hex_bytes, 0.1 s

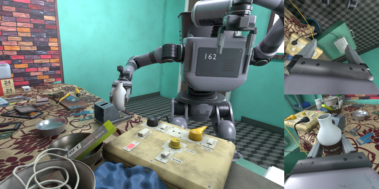R -98 243 771, -6 31 -95, -100 -4 5, 60. L 344 17 683, 0 100 0, 100 0 -8, 94. Camera 1053, 1 28 96, 100 -3 0

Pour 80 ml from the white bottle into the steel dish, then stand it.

800800800800800800753800800800800800800000
